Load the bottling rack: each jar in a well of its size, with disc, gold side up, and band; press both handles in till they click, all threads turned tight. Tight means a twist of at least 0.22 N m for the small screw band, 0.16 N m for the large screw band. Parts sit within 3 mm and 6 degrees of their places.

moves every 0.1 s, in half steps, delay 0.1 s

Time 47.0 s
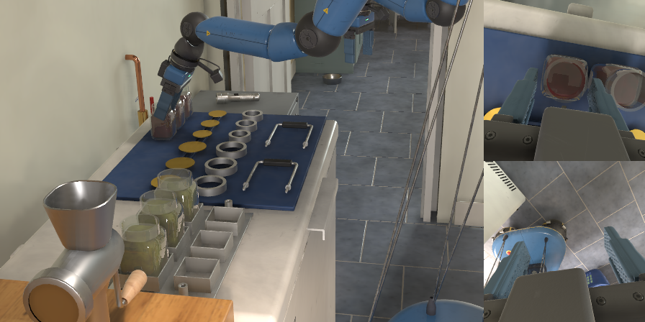C524 R578658781500600500561500580094e624608716 L445659677459591509522500598064e537600629

L492516502
L496510500
hold
L500500500
L500498500500500500480
L500500500
hold
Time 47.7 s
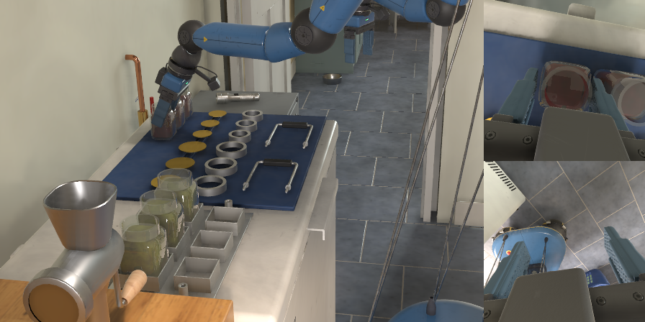C524 R579658781500600500561500580094e624608716 L443662677459591509522500598064e535599630

hold
hold
hold
hold
hold
L500486500
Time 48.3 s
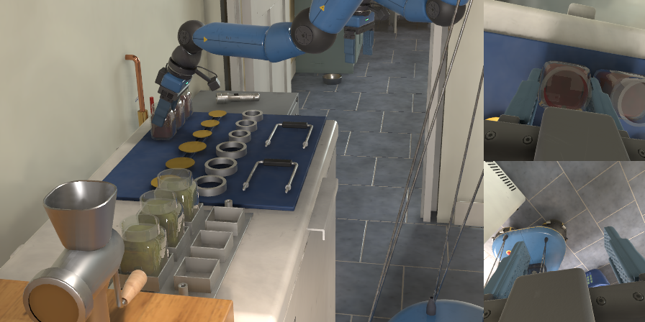C524 R579658781500600500561500580094e624608716 L443662677459591509522500598056e535599630

L502470498
L507454486
L516448467
L528460437
L537478412500502500500
